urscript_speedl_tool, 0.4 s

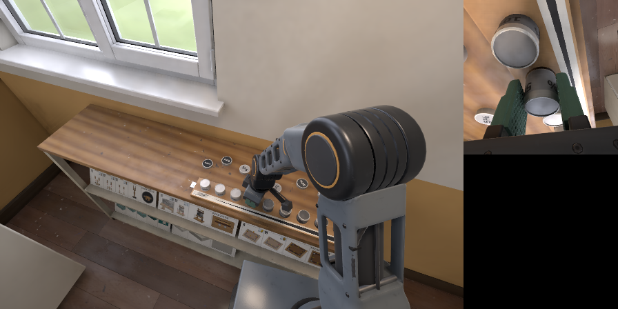R 74 665 364, -10 99 6, -50 0 -87, 35. Base. Camera 718, 0 77 64, 100 0 0

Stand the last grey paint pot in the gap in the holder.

speedl(in_tool([0.004, 0.000, 0.033, 0.00, 0.00, 0.00]), a=5)
rq_move(190)
set_base([0.000, 0.000, 0.000])
